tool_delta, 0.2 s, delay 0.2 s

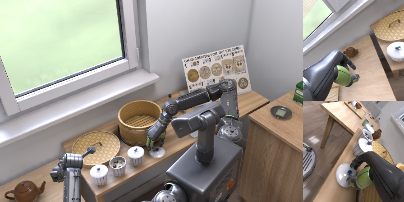R -33 1221 1236, 0 100 0, -83 0 -56, 32, tips 15 23 125, 24 70 126, 6 71 125, -10 40 66, -21 39 60. L -397 1071 902, 0 100 0, 76 0 -65, 7, tips 15 -31 124, 15 -62 126, 7 -44 74, -10 -40 66, -21 -39 59. Base. Camera 1263, -3 60 80, 100 5 0

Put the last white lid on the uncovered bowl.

R500501512500500500499t500500500i500501500m500500500r500500499l499500499 L500500500500500500499t500500500i499500499m500500500r500500499l499500500 B500500500
